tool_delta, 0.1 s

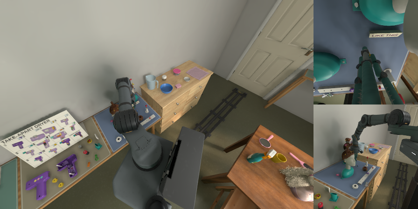R -264 934 683, -1 100 0, 15 0 99, 26. Base. Camera 978, 0 79 61, 100 0 0

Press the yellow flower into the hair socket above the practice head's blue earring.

R504482454515513499474
